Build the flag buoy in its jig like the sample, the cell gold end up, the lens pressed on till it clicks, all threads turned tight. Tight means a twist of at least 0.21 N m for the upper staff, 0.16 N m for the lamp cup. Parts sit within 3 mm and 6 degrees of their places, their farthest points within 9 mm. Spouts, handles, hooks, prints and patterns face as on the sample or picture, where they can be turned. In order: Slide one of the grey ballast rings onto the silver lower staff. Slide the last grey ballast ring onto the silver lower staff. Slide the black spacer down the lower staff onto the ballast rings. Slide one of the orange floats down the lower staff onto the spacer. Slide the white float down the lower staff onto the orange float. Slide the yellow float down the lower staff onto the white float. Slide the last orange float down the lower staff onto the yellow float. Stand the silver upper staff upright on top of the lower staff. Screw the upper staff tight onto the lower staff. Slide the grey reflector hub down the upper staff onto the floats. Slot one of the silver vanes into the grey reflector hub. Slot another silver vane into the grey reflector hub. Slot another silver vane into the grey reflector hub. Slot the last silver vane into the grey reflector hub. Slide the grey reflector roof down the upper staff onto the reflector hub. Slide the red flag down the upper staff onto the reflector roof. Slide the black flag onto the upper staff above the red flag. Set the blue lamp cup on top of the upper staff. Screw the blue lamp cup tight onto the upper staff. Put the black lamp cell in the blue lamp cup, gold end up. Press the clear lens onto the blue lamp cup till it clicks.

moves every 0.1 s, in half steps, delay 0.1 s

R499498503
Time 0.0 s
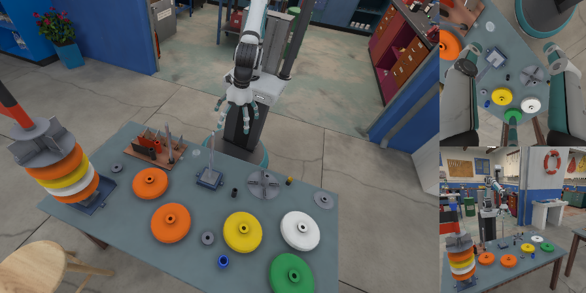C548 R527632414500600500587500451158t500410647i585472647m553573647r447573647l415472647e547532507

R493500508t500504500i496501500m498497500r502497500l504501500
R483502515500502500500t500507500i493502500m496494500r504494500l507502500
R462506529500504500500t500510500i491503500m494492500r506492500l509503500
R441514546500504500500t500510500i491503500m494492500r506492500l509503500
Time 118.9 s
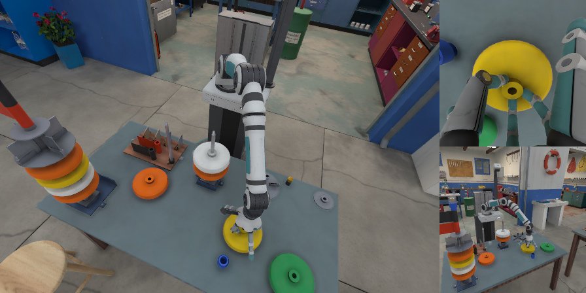C548 R543711330501600500590500545035t500475646i613463629m515520646r485521646l390464632e532588412

R499484503t500505498i493503506l505502504
R498468505i494502505l505502504
R491442515l505502504
R480422525i499500501
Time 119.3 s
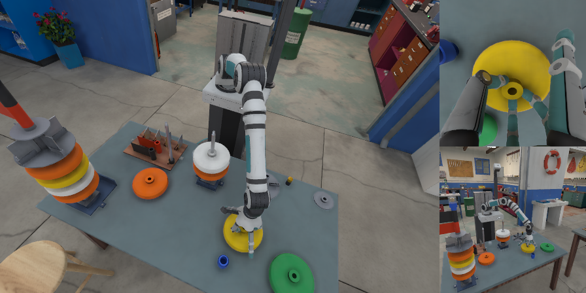C548 R542707330501600500590500545034t500475646i602467639m515520646r485520646l397467638e532583414

R473408535t500506498i499500501m497495498r503496499l502500501
R470404543t500507497m496494497r503495498
R470402543r504494498
R470404543t500507497
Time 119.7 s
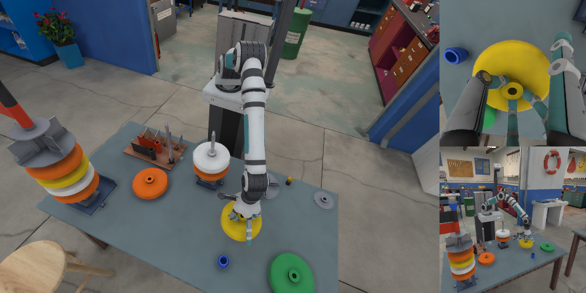C548 R537688338501600499590500544034t500475646i600467640m514520646r485520646l403468642e529565424

R470404543r504495497l497499498
R469404545
R471402545
R471404545
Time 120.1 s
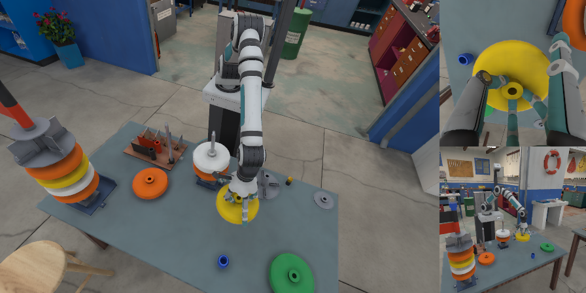C548 R531670345501600499590500545033t500475646i599468641m514520646r485520646l403468642e526554433

R469404545
R469404545
R471404545
R471404545
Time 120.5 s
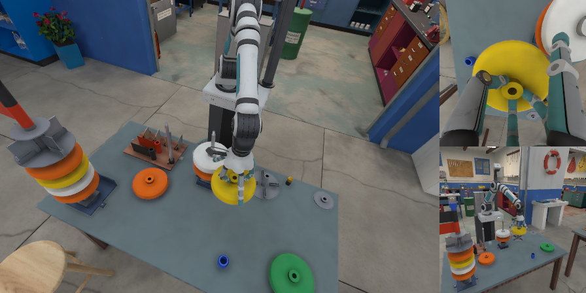C548 R525650355501600499590500545033t500475646i599468641m514520646r485520646l402468641e523543447

R472404546
R470404549
R468410554
R467420561
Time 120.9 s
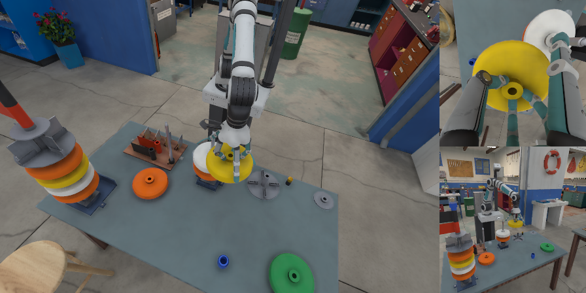C548 R519630364501600499590500544033t500475646i599468641m514520646r485520646l402468641e522536462

R464440575
R461462590
R462484591
R466498585
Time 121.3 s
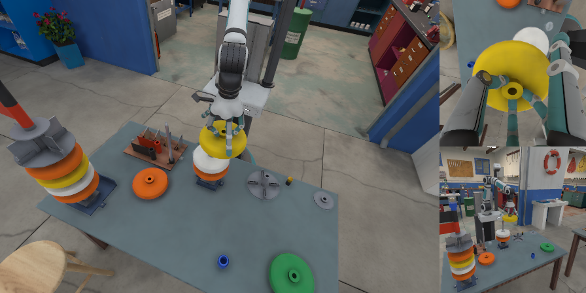C548 R512617380501600499590500544033t500475646i599468641m514520646r485520646l402468641e521531479

R472506568
R480506551
R487504531
R492502518
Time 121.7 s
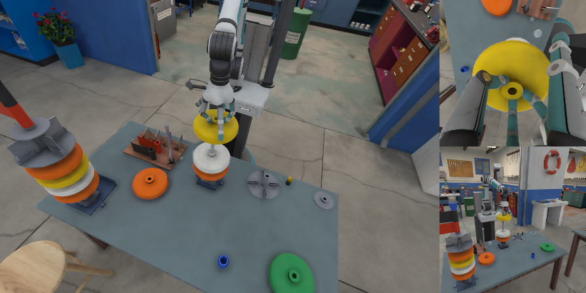C548 R506618394501600499589500545033t500475646i599468641m514520646r485520646l402468641e522529492

R495500509
R496498506
hold
R499498503
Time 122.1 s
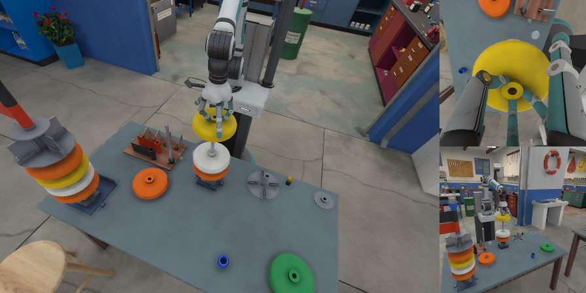C548 R505619397501600500590500545033t500475646i599468641m514520646r485520646l402468641e523529494

hold
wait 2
R498508501
R499516503
R497522503
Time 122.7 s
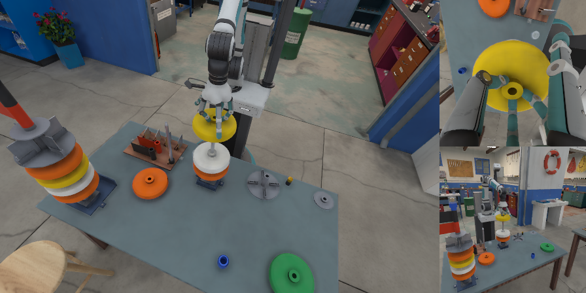C548 R505620397500600500590500545033t500475646i599468641m514520646r485520646l402468641e522529493

R497522503
R499522503
R499522503498500501500
R498526501
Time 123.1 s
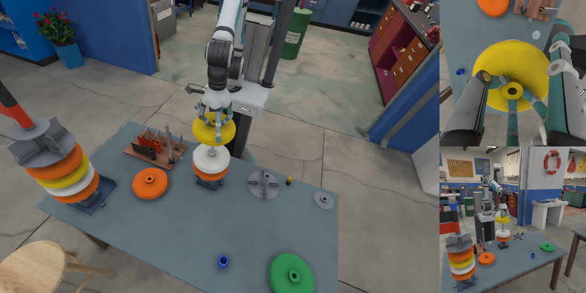C548 R505625397500600500590500545033t500475646i599468641m514520646r485520646l402468641e522529492

R498536501
R499556503
R499574503
R499584503t500508496m496494497r504496498
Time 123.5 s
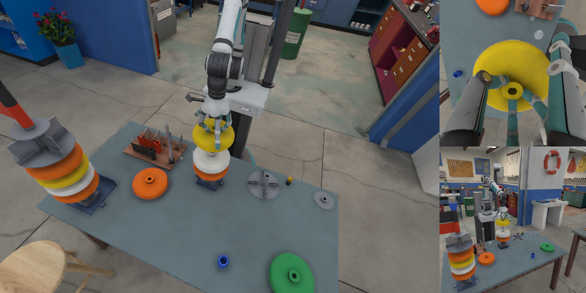C548 R505635397500600499590500545033t500475646i599468641m514520646r485520646l402468641e522529489

R499582503
R499568503
R499550503
R499528503
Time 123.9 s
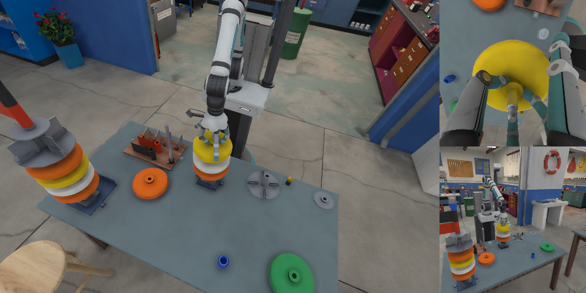C548 R505653397500600499590500545033t500476646i599468641m515520646r485520646l402468641e520531479

R499514503
R499504503
R499500503
hold
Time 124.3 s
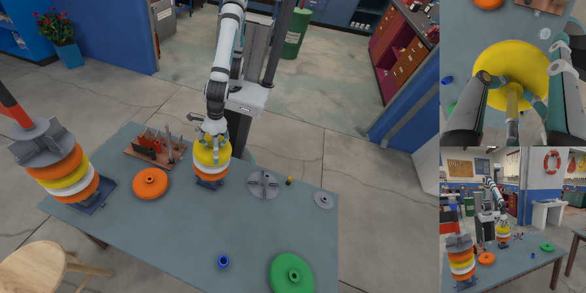C548 R505655397500600499590500545033t500476646i599468641m515520646r485520646l402468641e520531477

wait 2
Rt500504499i501500500m498497499r502498499l499500499
Rt500499500m500499500r500499500l499500500
Rm500501500r500501500
Rm500501500r499501500
R498486501t500500499i499500501m501501500r499501500
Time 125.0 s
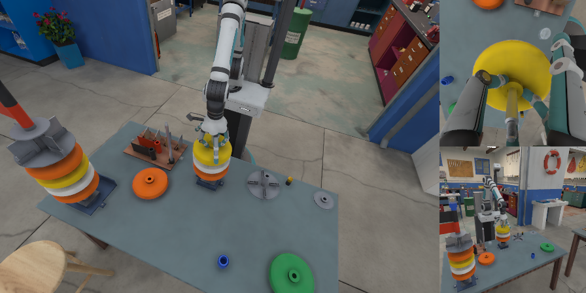C548 R505655397500600499590500545036t500474646i599468640m515520647r485521647l403468642e520531478

R498472501t500499500m501501500r499501500l501500501
R497454503t500495500i501500500m503504500r497504500l500500501
R498440505t500491501i507498495m505507500r495507500l493498495
R499432503i509497493l490497492
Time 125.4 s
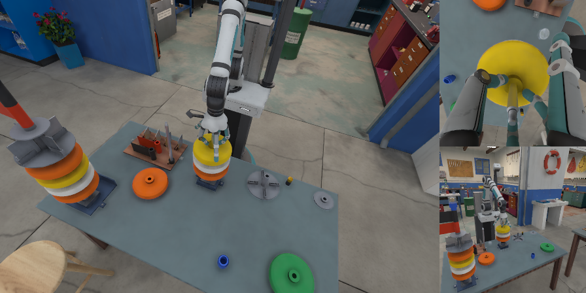C548 R505650397500600499590500545040t500472646i599468641m517522647r483523647l402468641e520530481

R499434503t500495500i507498495l492497494
R499440503t500498500i504499496
R498446501i505498496m501501500l496499497
R498460501i506498494l495499496
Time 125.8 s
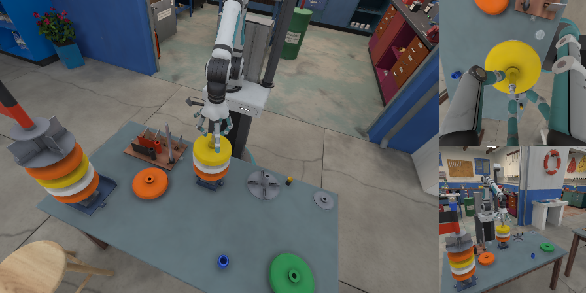C548 R505636397500600499590501545054t500465646i606466635m521528647r479528647l394465635e521530488

R498474501l495499496
R499486503i503499497l496499496
Rl497499497
hold
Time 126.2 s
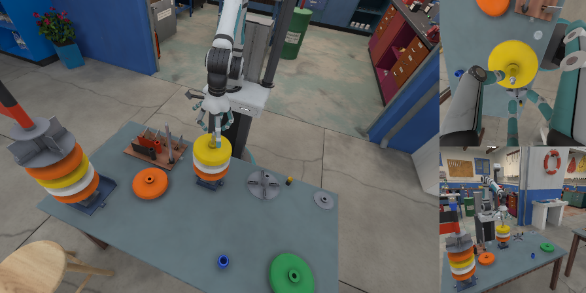C548 R505630397500600499590500545055t500464647i612464630m521529647r479529647l389464631e522529490

hold
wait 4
R488494496
R474492489
R450496478
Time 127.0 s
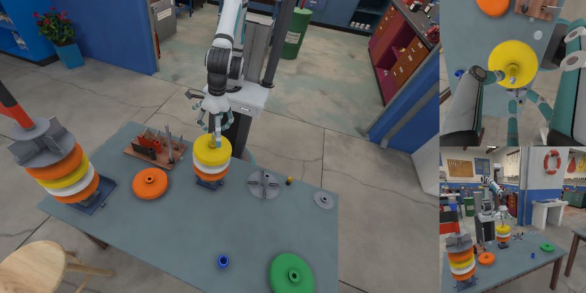C548 R504629396500600499590500545055t500464647i613463629m521529647r479529647l387464629e522529490

R429504469
R417526467
R419550471500500500500
R423568476
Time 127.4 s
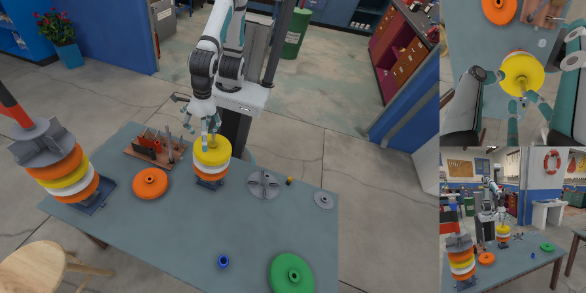C548 R491631390501600499589500545055t500464647i613463629m521529647r479529647l387464629e518530481

R429576480
R431580485
R433580489
R432580492
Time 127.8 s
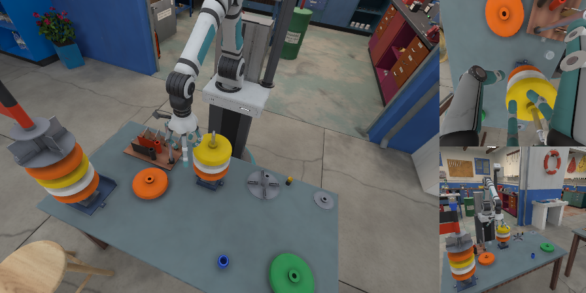C548 R476647385501600500590499545055t500464647i613463629m521529647r479529647l387464629e510535467

R431580496
R432580498
R434580502
R434582503501500502500
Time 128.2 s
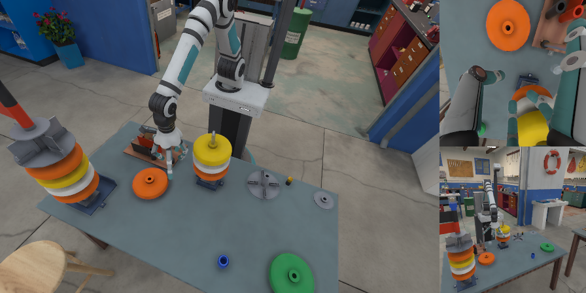C548 R459667383501600500589499545055t500464647i613463629m521529647r479529647l387464629e498544453

R433582506
R432582504
R435580505
R439576504
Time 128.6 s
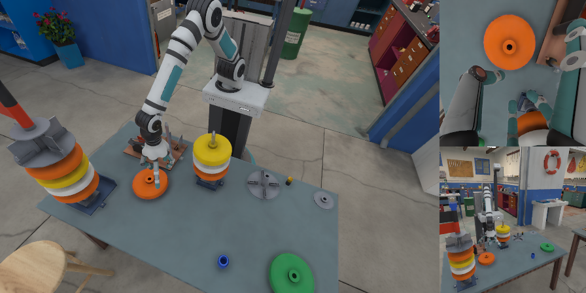C548 R447682384501600500589499545055t500464647i613463629m521529647r479529647l387464629e489552446

R445568503
R456554503
R469538504
R482522503
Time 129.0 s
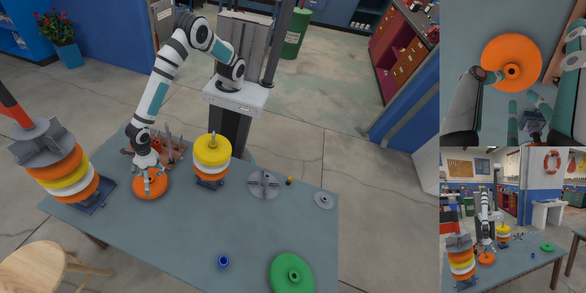C548 R435697384501600500589499545055t500464647i613463629m521529647r479529647l387464629e479563441

R490512502
hold
R498500501
hold
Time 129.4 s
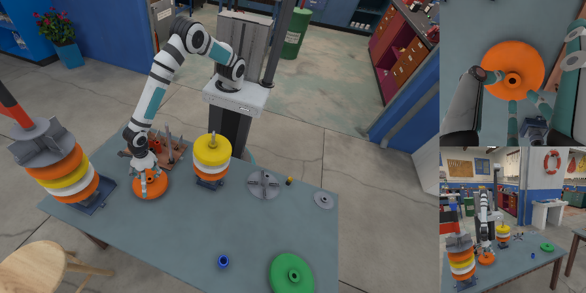C548 R432701385500600500589500545055t500464647i613463629m521529647r479529647l387464629e477566440

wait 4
R503498501
hold
hold
R501498502
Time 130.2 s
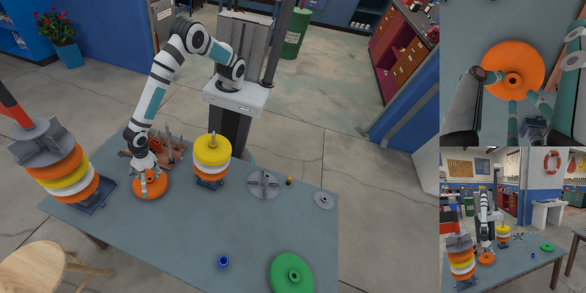C548 R432701385500600500589500545055t500464647i613463629m521529647r479529647l387464629e477566440

hold
R501500502
R503512501
R503524501
R503534501
R501536502
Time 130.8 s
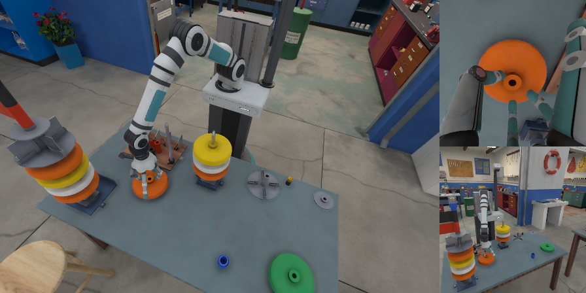C548 R432705384500600500589500545055t500464647i613463629m521529647r479529647l387464629e477567439

R501530502
R500518500t500502500m499499500r501499500
R501508502t500505500m497496500r503496500
Rt500508500m495493500r505493500
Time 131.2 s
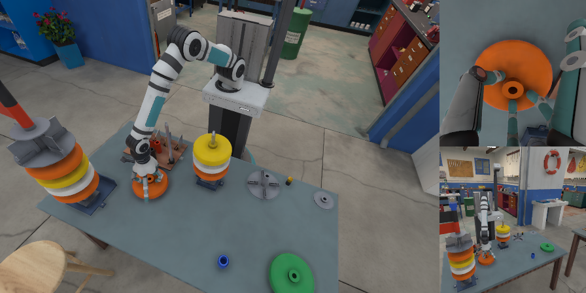C548 R432711384500600500589500545052t500467647i613463629m520528647r480527647l387464629e475571437

Rt500510500m493491500r506491500
Rt500502499i500500501m498498499r502498499
Rt500506498i497501503m496496498r504496498l504501503
Rt500509497i494502505m495494497r505493497l506502505
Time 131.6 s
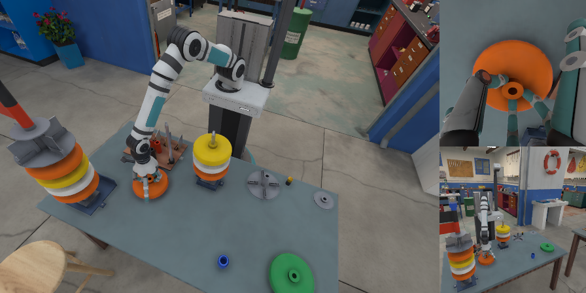C548 R432711385500600500589500545036t500474646i612464630m515521646r484521646l388464630e475571437

Rt500509497i494502505m495493497l506502505
Ri494502505l506502505
R501496502i494502505l506502505
R501484502i494502505l506502504
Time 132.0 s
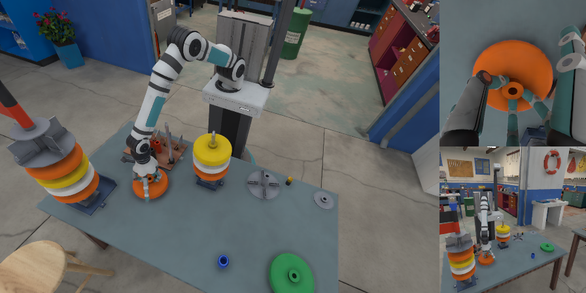C548 R433711385500600500589500545033t500476646i606466635m514520646r485520646l395466636e475571437

R503468501i494502504l506502504
R513440501i494502504r505494497l507502504
R527416502i493502504l507502504
R538400502i493502504l507502504
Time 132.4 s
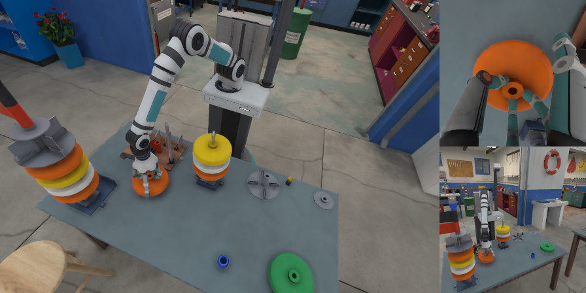C548 R434702385500600500589500545033t500476646i598468640m515520646r485520646l403469641e477567439

R542398502l506502503
R544396501i495502502l505502503
R544396501
R544396501
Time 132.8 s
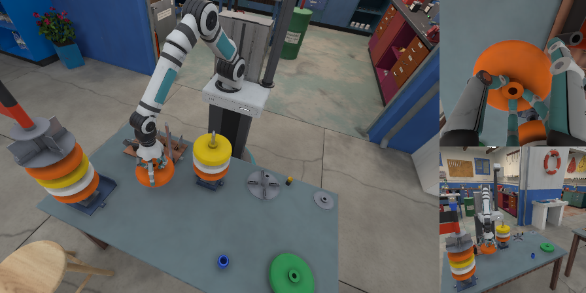C548 R443680385500600500590500545033t500476646i591470644m515520646r486520646l410471645e487553447

R545396503
R546396507
R549398508
R552402511
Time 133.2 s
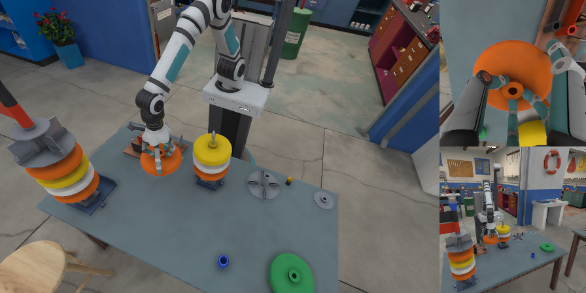C548 R453659385500600500590500545033t500476646i590471644m515520646r486520646l411471645e498542457

R557404511
R561406512
R566410514
R573418515i499500501m495496498
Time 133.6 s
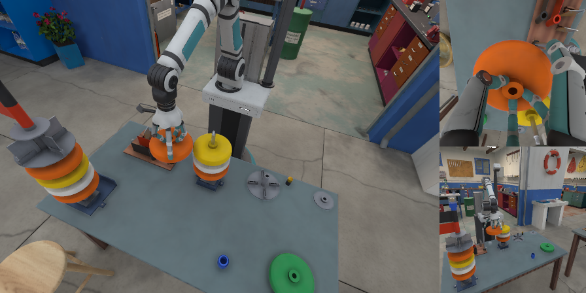C548 R466639387500600500589500545033t500476646i590471644m515520646r486520646l411471645e508535468

R579426519
R589438522
R594452524
R595466526
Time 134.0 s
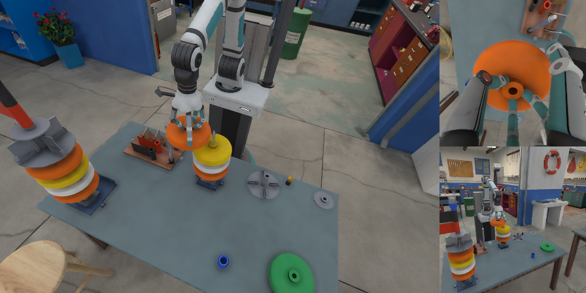C548 R484624391500600500589501545033t500476646i589471645m514520646r485520646l411471645e517531481

R593474526501500497500
R578482522t500508497m498495498
R557490518t500506498i501500499m500498500r502497499l499499499
R534494510t500503499i502499499m501500500r501498499l498499499
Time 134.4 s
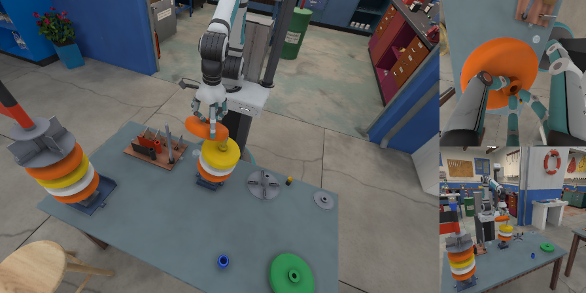C548 R503619396500600500590500544025t500479645i589471645m511515644r487518645l410471645e522529492

R519496505t500501500i506498497m501501501l496498497
R508498503t500502499i507498496l494498497
R503500503i506498496l494498497
Ri505498497m500499500l495499497
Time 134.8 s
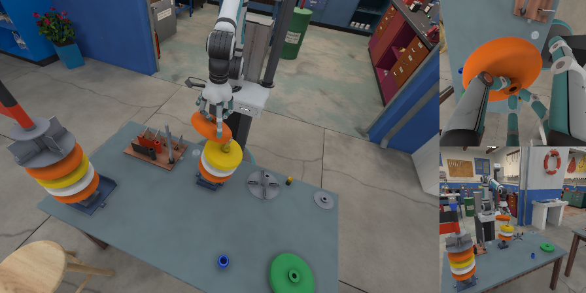C548 R505618397500600500590500545024t500480645i595469642m512516645r489516644l405469642e522529493

Rt500502500
Rt500502500i500500501m499498499r501498500l501500500
Rt500496502i514496489m501502501r498503502l485495489
Ri512496491m502503502l487496491
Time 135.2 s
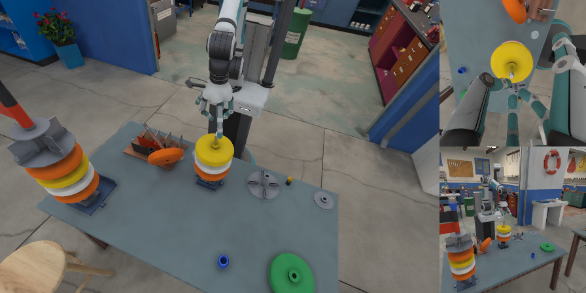C548 R506619397500600500590500545022t500482644i601467639m511515645r489516645l399467638e522529493

Rt500495502i512496490r498503502l489496491
Rt500498501l496499496
Rl497499497
R497500503i501500499
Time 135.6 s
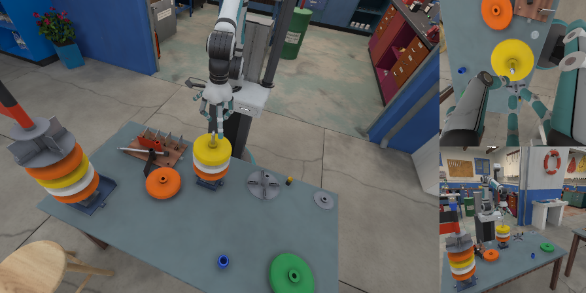C548 R506619397500600500590500545030t500477646i613463629m513518646r486519647l388464630e522529493

hold
hold
R496498502
hold
hold
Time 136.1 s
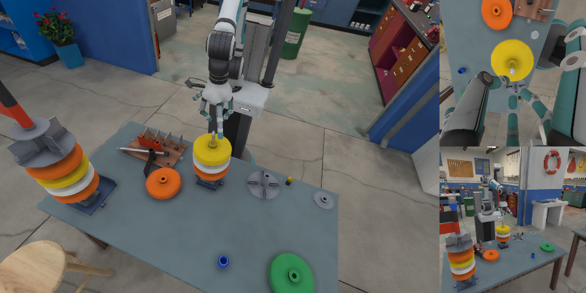C548 R505619397500600500590500545030t500477646i613464629m513518646r486519647l387463629e522529493

R488506498500502500500t500496500m503503500r498503500
R474518494500504500500t500493500m505506500r496506500
R451536486500506500500t500490500m506509500r494508500
R431550479500508500500t500491500m506509500r494508500
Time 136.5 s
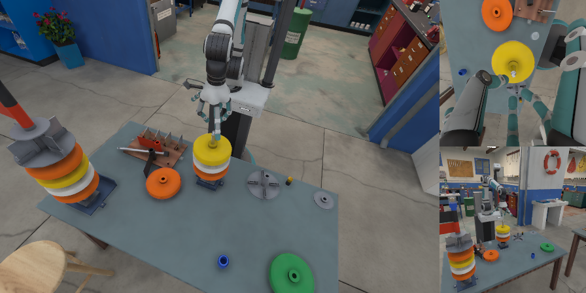C548 R502621396500600500590499543039t500472646i613464629m516522646r484522647l387463629e521529489

R421564476500510500500m504506500
R417570478498510501500
R419576482498512501500
R422580485498512501500
